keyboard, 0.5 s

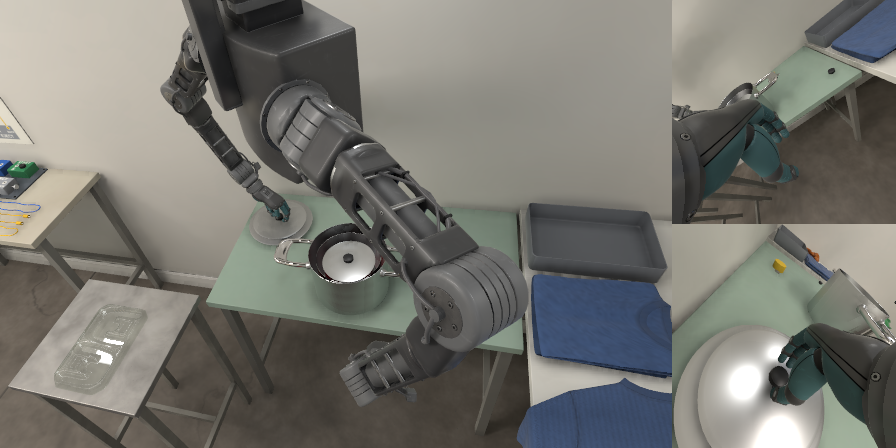R -340 1126 1178, 0 100 0, 88 0 -48, 41, tips 15 19 124, 24 75 125, 6 75 125, -10 40 66. L 11 953 448, 0 100 -2, -25 -2 -97, 47, tips 15 -16 124, 24 -78 125, 7 -78 125, -10 -41 66. Base. Camera 1171, -8 71 70, 99 11 0

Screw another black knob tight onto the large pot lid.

R> a1 r1 w3 x22 thumb 0 12 0 index 0 -12 0 middle 0 -11 0 L> x1
